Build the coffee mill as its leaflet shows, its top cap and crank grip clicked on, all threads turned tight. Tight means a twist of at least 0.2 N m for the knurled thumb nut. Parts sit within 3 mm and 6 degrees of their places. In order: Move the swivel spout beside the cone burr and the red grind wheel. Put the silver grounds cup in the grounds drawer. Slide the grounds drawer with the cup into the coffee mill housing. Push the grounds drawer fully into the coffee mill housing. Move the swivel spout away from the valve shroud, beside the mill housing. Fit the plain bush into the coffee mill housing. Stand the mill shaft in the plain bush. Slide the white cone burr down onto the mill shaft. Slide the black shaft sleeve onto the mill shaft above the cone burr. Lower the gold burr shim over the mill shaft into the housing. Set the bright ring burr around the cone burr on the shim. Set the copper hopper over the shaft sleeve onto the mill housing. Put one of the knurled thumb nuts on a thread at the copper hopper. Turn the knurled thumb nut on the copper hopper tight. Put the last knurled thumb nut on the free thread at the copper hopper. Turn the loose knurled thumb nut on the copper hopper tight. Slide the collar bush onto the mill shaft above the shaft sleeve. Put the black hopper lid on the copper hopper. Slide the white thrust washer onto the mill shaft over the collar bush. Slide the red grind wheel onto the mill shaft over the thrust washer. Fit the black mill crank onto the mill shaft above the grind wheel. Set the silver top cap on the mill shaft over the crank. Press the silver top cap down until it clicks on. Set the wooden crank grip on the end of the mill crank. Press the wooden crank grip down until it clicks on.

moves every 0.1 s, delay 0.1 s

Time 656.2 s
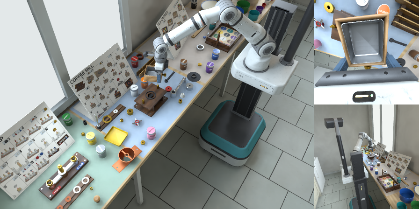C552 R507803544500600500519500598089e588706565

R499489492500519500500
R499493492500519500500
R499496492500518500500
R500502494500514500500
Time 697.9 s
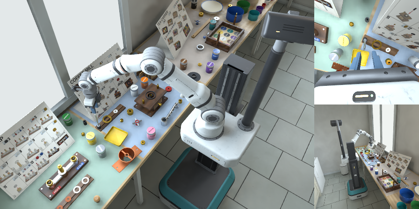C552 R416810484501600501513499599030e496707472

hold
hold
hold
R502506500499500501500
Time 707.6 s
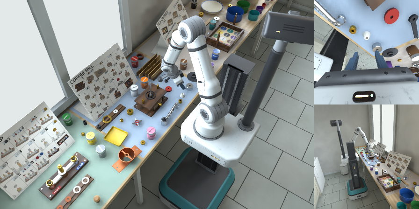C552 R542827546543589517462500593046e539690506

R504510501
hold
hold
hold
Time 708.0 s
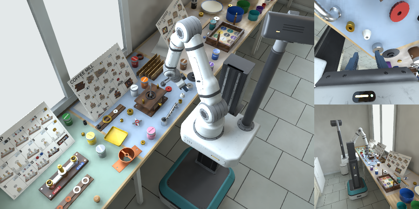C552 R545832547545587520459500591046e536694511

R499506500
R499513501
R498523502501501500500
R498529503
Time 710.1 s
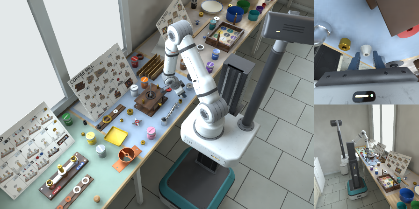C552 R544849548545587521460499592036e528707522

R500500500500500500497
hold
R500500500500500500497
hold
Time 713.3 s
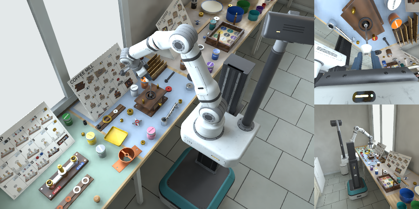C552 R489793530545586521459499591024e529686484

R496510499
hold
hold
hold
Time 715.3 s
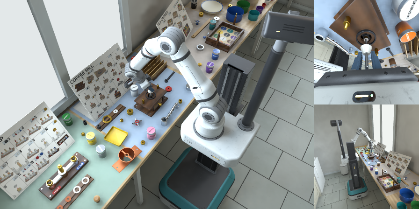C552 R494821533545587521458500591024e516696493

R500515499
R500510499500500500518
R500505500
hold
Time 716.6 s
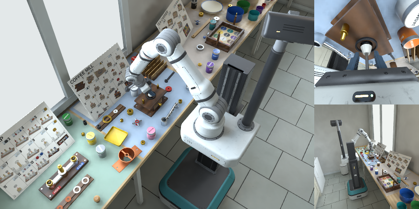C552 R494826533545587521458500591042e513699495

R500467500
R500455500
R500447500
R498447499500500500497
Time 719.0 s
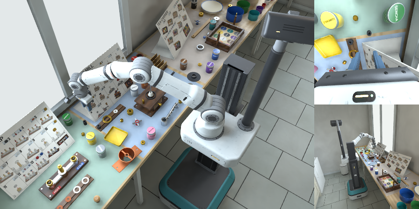C552 R400821495502600503422500562036e484725478

R481532493
R492523498
R498511500
R500504500
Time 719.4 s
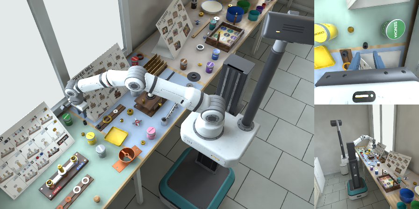C552 R393832492500600501419500559036e478738478

hold
hold
R501505499
R501512498
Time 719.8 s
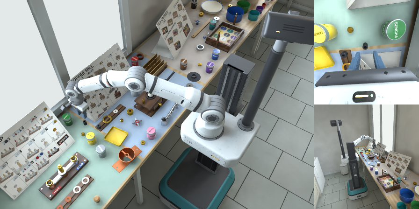C552 R393833492499600501420499559036e478739478

R502523497
R501529497
R501529498
R500524499
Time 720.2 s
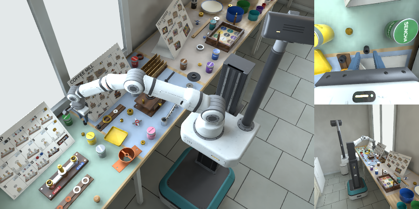C552 R393844491500600501420500559036e476744478

R500516500
R500511500
R500505500
hold
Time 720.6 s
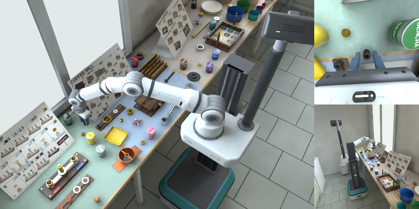C552 R393849491500600501420499559036e475747478

hold
R500500500500499500495
R500500500
hold
R500499500500500500495
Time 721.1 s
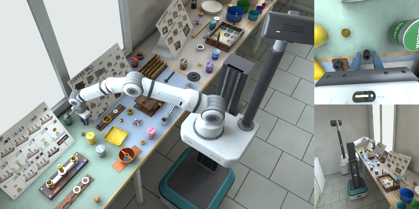C552 R393849490500600501419499559031e475748478

hold
R500500500500500500495
hold
R501500500500500500495
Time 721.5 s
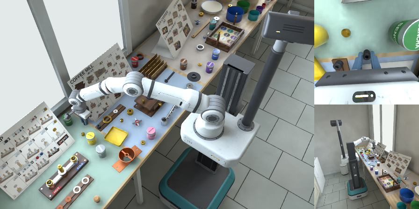C552 R393849490500600501419499559021e475748478

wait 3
R500500500500500500495
hold
hold
R500492500
R500483500
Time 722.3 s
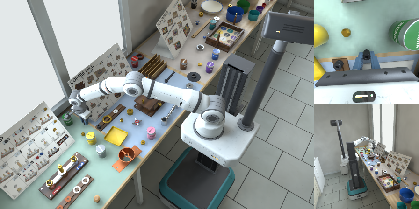C552 R394849490500600501419499559019e475747478

R501467501
R504456502
R512451505
R522454509
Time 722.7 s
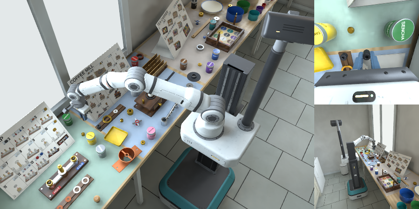C552 R396833491499600501419499559019e479735478

R533461513
R541470516
R546478518
R548481519
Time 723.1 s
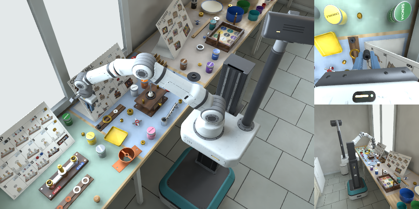C552 R411819498499600501419499559019e491716480

R549483520
R549483519
R548483519
R548483519
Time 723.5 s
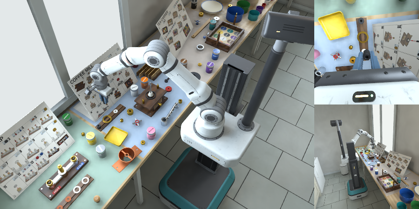C552 R431812506499600501419499559019e505701483

R548483519
R549483519
R548483519
R548484519500499499500
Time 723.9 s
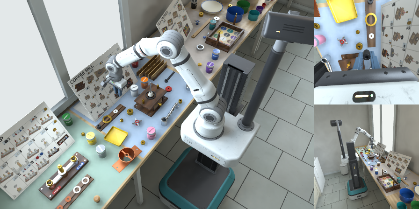C552 R451806514499600500419499559019e519691484

R548484519
R549483519
R549483519
R548483519
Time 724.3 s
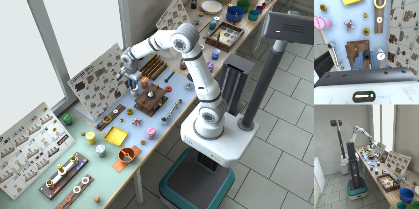C552 R471799522499600500418499558019e534683484

R547487519
R544491518
R532500513
R517507507
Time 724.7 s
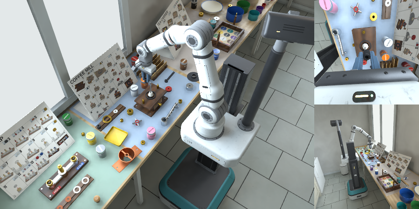C552 R489795529499600500418499558019e545679482

R506508503
hold
hold
hold
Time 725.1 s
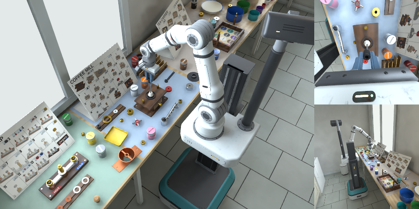C552 R490798530500600500418500558019e545680483

R502501504
R505502508
R505505507
R502507504
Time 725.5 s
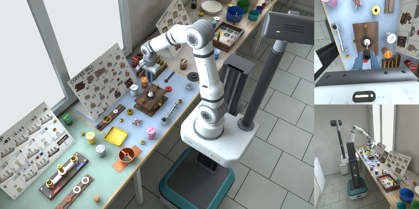C552 R492798532500600500418500558019e545680484

R500510500
R499511500
R500513500
R500515500
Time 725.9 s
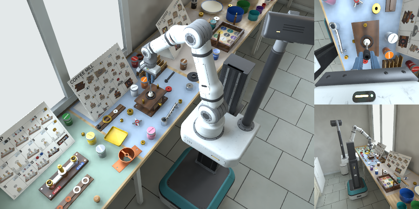C552 R492803532500600500418500558019e542681487

R500521500
R499526500
R499530500
R499531499
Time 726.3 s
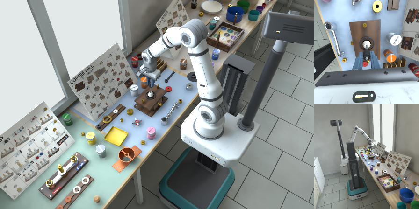C552 R492813532500600500418500558019e537685492

R500526499
R500518500
R500512500
R500509500500500500513
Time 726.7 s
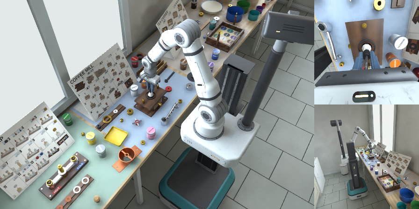C552 R491822532500600500418500558019e532688496

hold
hold
hold
hold
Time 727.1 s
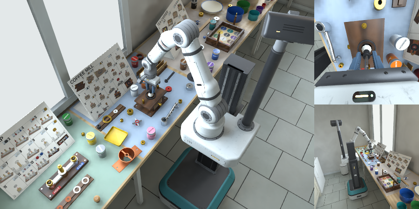C552 R491823532500600500418500558032e531689496

hold
R500493500
R500483500
R500468500
R499456500
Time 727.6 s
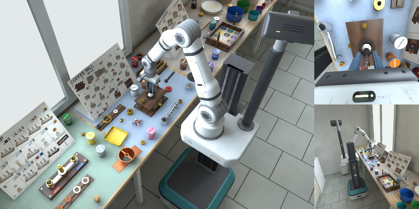C552 R492818532500600500418500558032e533687495

R495451498501501500500
R489456494502503499538
R475478487504506496500
R462501481506509494500
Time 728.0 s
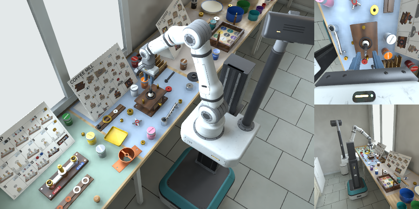C552 R487800529502600504421499561034e541681484

R455516478507510493500
R456520478507510494500
R458521478506510494500
R457521478506511493500
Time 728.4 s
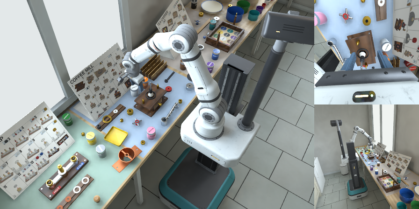C552 R469807520513598512430500572070e524688484

R457521478506511493500
R457521477506510493500
R458520477506510493500
R458520477505510492500
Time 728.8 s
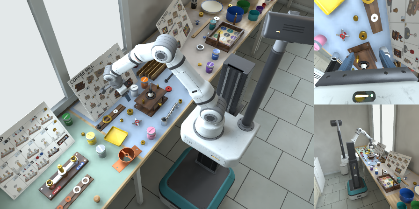C552 R453814512524596518441500580070e509697482

R458520477505510492500
R459521477505510492500
R461523479504509493500
R465525481503508494500
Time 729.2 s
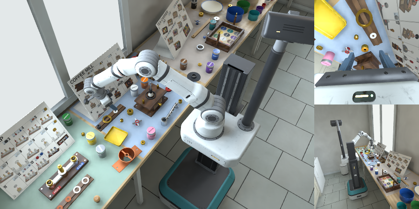C552 R436823503538590520453500588070e491715478

R477523487502506496500
R489518493501503498500
R497509499
R499503500500500500500
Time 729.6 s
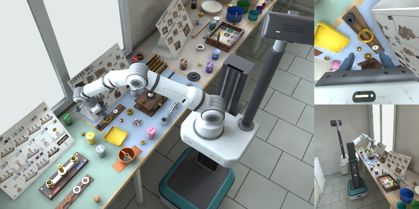C552 R428831498544588520459500591070e481731475

hold
R500500500
R500501501
R500505501
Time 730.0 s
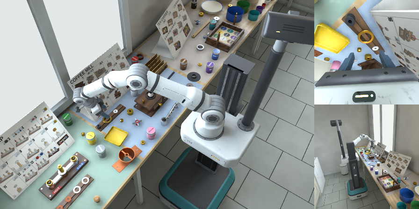C552 R428832498544588520459500591070e480732475

R500512500
R500521500
R500528500
R500527500
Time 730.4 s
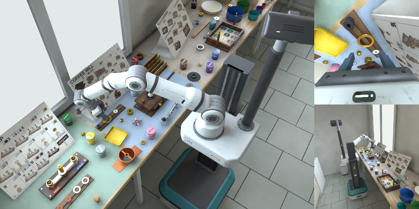C552 R427839498544588520459500591070e478737476

R500522500
R500515500
R500511500
hold
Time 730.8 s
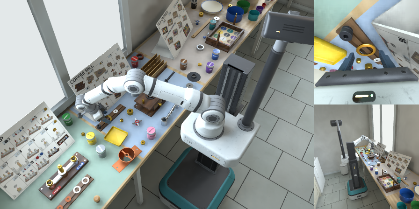C552 R427846498544587520459500591070e477741476

hold
hold
R501500500500500500496
hold
R500500500500500500496
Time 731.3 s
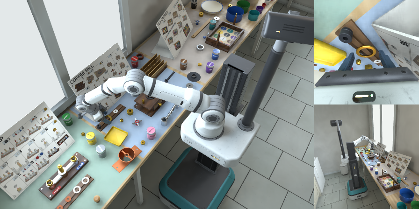C552 R428847498544588520459500591068e476742476

hold
R500500500500500500496
hold
R500500500500500500496
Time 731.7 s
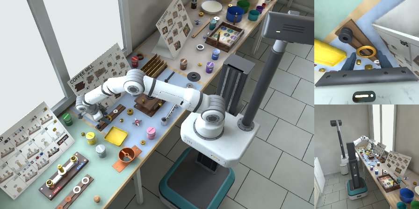C552 R428847498544588520459500591060e476742476

hold
R500499500500500500496
hold
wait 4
R500492500
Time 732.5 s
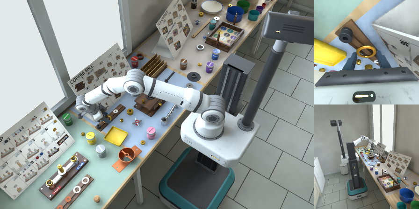C552 R428847498544588520459500591055e476742476

R501482500
R502466501
R505454503
R514450507
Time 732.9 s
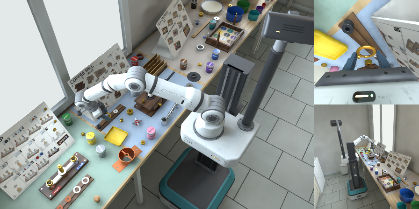C552 R428838498544588520459499591055e478737476

R524453512
R533459517
R538464520
R542469522
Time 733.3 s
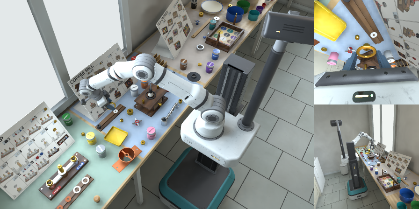C552 R439820504543588520459499591055e488720477

R543470523
R544472523
R544474523
R545478524
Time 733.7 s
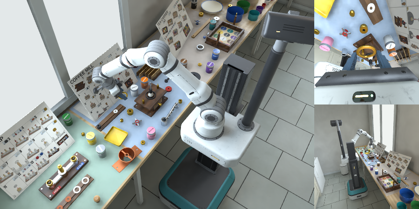C552 R456808513544588520459500591055e501704481

R547480524
R548484525500499500500
R549487525
R549491525
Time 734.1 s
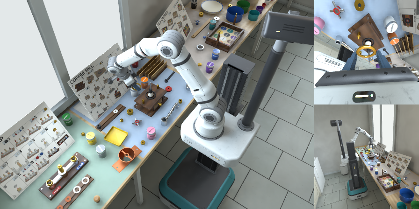C552 R478800525543588520458500591055e519691484

R546497525
R534516518
R520537510
R507550504
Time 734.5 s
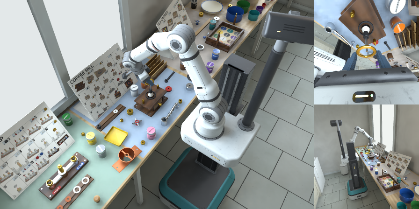C552 R493803532543588520459500591055e526688486

R501551501
R500539500
R500526499
R500512500
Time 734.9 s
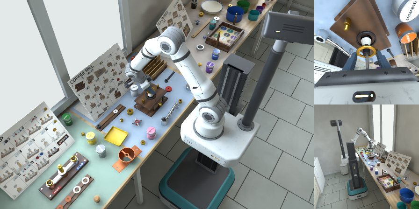C552 R493821533544588520458500591055e517696493

R500504500
hold
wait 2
R500507500500500499500
R499513501
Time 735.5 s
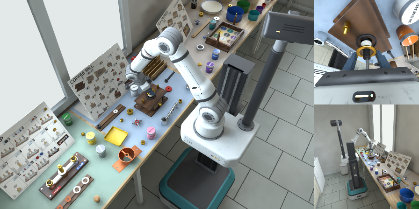C552 R493824533543588520458500591055e515697494

R499515501
R499512500501500500500
R500509499
R500507500
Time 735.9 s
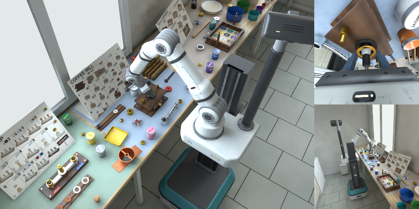C552 R493829533544587521458500591055e512701496

hold
hold
hold
R500500500500500500510
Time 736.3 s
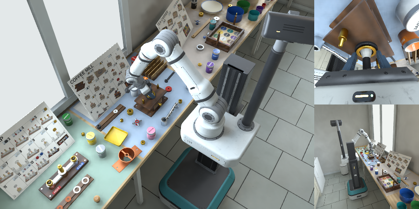C552 R493831533544587521458499591055e510702496

R500500500500500500509
hold
hold
hold
hold
